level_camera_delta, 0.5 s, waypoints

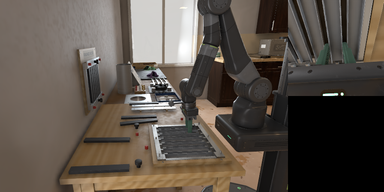R 221 439 853, 5 100 0, -4 0 100, 29. Base. Camera 464, -1 29 96, 100 3 0

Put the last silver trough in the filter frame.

R501506500500500505515 B500500500
